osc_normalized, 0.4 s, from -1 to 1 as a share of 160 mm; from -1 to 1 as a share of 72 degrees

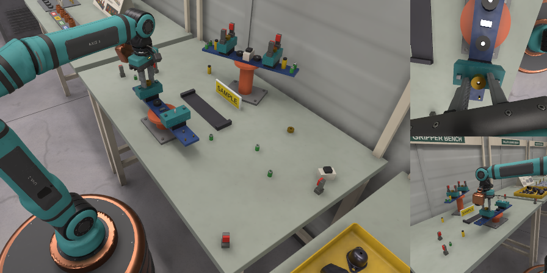R 462 190 154, 0 0 -100, -86 -51 0, 32. Base. Camera 221 -806 787, 32 67 -67, 90 -44 0

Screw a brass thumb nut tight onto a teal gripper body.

[-0.003, -0.002, 0.000, -0.004, 0.003, 0.645, 0.41, 0.000, 0.000, 0.000]
